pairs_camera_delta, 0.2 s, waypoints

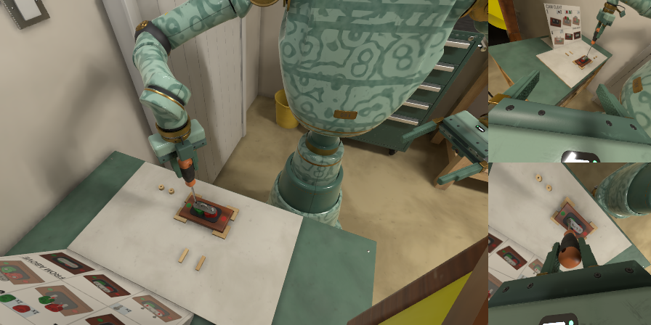R -143 15 622, 1 65 76, 85 -41 34, 33. L 391 -12 544, -89 42 16, -24 -76 61, 110. Base. Camera 709, -1 -66 -75

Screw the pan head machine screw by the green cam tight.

R: position x=+1 y=+0 z=+1 rotation rx=+0.1 ry=-19.1 rz=-21.9 grip=-10 | L: position x=+0 y=+0 z=+0
